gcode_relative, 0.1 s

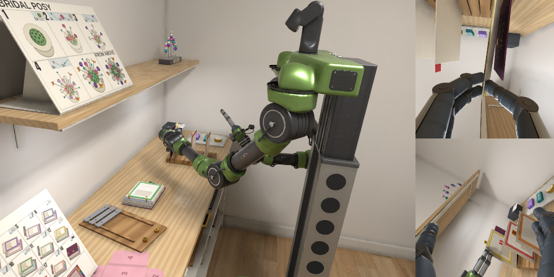R 318 -355 292, 58 -79 17, -35 -43 -83, 126, tips 0 -81 142, 12 79 143, -12 80 143. L 605 -381 199, 1 -98 -18, 100 1 0, 0, tips 0 7 144, 12 -8 146, -12 -9 146. Base. Camera 155 1094 760, 17 -92 -36, -98 -20 6

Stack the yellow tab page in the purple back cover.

T2 G91 G1 X0.3 Y19.6 Z6.3
